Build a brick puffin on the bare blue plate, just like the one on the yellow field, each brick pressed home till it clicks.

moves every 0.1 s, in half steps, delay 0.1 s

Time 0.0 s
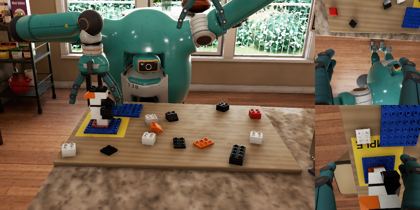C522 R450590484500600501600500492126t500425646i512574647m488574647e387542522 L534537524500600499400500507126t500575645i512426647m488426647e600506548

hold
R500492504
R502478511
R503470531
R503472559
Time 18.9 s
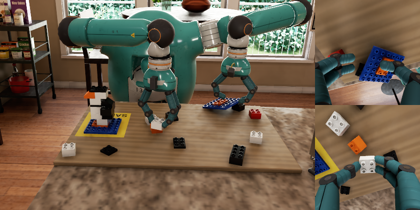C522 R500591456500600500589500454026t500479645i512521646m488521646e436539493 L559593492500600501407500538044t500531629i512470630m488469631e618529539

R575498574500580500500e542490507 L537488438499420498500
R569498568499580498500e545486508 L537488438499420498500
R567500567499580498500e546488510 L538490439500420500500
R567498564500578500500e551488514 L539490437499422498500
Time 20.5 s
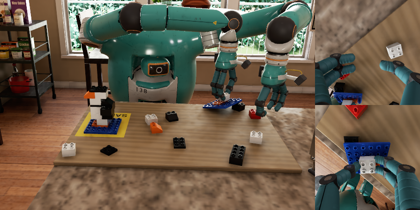C522 R553592507500600500430500429025t500479645i512521646m488521646e480531509 L577590463500600500431500428044t500531629i512470630m488470631e612529529

hold
hold
Rt500521491i500482494m500482494
Rt500522491i500481494m500481494
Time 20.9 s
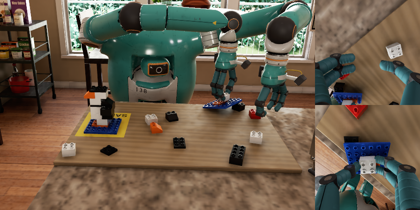C522 R553592507500600500430501429025t500479644i512522646m488522646e479531509 L577590462500600500430500428044t500531629i512470630m488470631e612529529

Rt500523490
Rt500523490i500480493m500480493 L503500498
hold
hold
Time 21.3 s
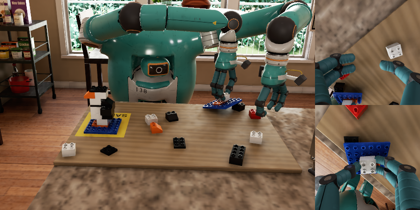C522 R553592507500600500430501429025t500480644i512522646m488522646e479531509 L577590462500600500430500428044t500531629i512470630m488470631e612529529

Rt500524490i500479493m500479493
hold
R500514500
R500508500
R500500500
R501490502
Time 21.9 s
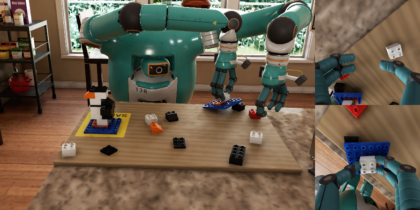C522 R553592507500600501430501429025t500480644i512522646m488522646e479531509 L577591462500600500431500428044t500531629i512470630m488470631e612529529

R495480496 L500494500t500504504i500492508m500492507
R486472488500498500500 L498488501t500509512i500484517m500484516
R466474471500494500500 L495486508t500523515i500477514m500477513
R439482450500488500500t500523490i500481493m500481493 L488488519499500498500t500527511i500480507m500480507
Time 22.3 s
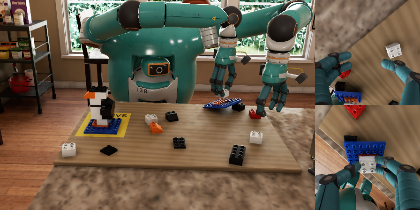C522 R551588506500600501431500428025t500479644i512522646m488522646e478529509 L577589462500600500431500428064t500538638i512457643m488457643e612529529

R417488433500482500500 L480494533498500497500t500522505i500483502m500483502
R405490424500476500500e409498457 L472498543497502495500
R402490424501472502500e409496466 L468498552496502493500t500505500i500494500m500494500
R401492422501470502500 L464498557496502493500e507488519
